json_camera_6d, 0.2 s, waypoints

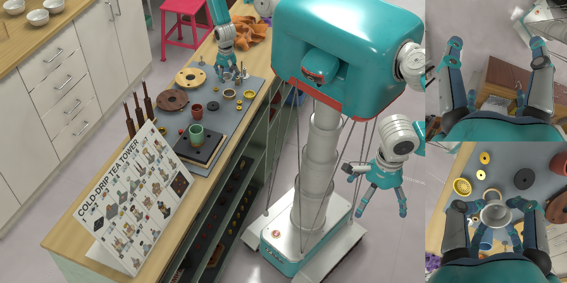R 60 -273 1864, 5 68 73, -87 -33 37, 48, tips 0 -30 123, 31 0 123, 0 31 123, -31 0 123. L 399 133 1087, 5 68 73, -69 -51 52, 126, tips 0 73 123, 73 0 123, 0 -73 123, -73 0 123. Base. Camera 2118, -5 -68 -73
{"right": {"position": [0.060, -0.273, 1.864], "rotation": [-0.498, 0.652, -0.571, -0.865, -0.334, 0.373], "gripper": 0.048, "thumb": [0.000, -0.030, 0.123], "index": [0.031, 0.000, 0.123], "middle": [0.000, 0.031, 0.123], "ring": [-0.031, 0.000, 0.123]}, "left": {"position": [0.399, 0.133, 1.087], "rotation": [-0.725, 0.530, -0.440, -0.687, -0.509, 0.519], "gripper": 0.126, "thumb": [0.000, 0.073, 0.123], "index": [0.073, 0.000, 0.123], "middle": [0.000, -0.073, 0.123], "ring": [-0.073, 0.000, 0.123]}, "base": [0.000, 0.000, 0.000]}

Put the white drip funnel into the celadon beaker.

{"right": {"position": [0.056, -0.270, 1.856], "rotation": [-0.498, 0.652, -0.572, -0.866, -0.334, 0.373], "gripper": 0.033, "thumb": [0.000, -0.014, 0.116], "index": [0.006, 0.000, 0.112], "middle": [0.000, 0.006, 0.112], "ring": [-0.006, 0.000, 0.113]}, "left": {"position": [0.399, 0.133, 1.086], "rotation": [-0.725, 0.530, -0.440, -0.687, -0.509, 0.518], "gripper": 0.126, "thumb": [0.000, 0.073, 0.123], "index": [0.073, 0.000, 0.123], "middle": [0.000, -0.073, 0.123], "ring": [-0.073, 0.000, 0.123]}, "base": [0.000, 0.000, 0.000]}
